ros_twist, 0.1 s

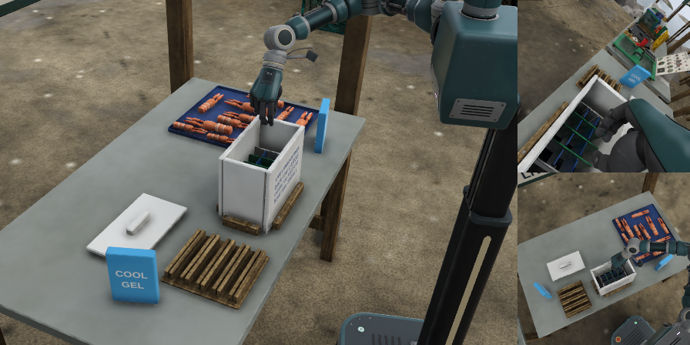R 490 -185 271, -3 -7 -100, 22 97 -8, 18, tips 15 30 124, 24 64 125, 7 63 125, -10 40 66, -21 39 60. Base. Camera 374 1191 1063, 8 -81 -58, -99 -13 4

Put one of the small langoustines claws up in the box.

twist: {linear: {x: 0.000, y: 0.000, z: 0.000}, angular: {x: 0.00, y: 0.00, z: 0.00}}
gripper: {position: 0.022}
thumb: {thumb_x: 0.001, thumb_y: -0.053, thumb_z: 0.015}
index: {index_x: -0.005, index_y: 0.060, index_z: 0.015}
middle: {middle_x: -0.005, middle_y: -0.046, middle_z: -0.029}
ring: {ring_x: 0.000, ring_y: 0.000, ring_z: 0.000}
little: {little_x: 0.000, little_y: 0.000, little_z: 0.000}
cmd_vel: {linear: {x: 0.000, y: 0.000}, angular: {z: 0.00}}
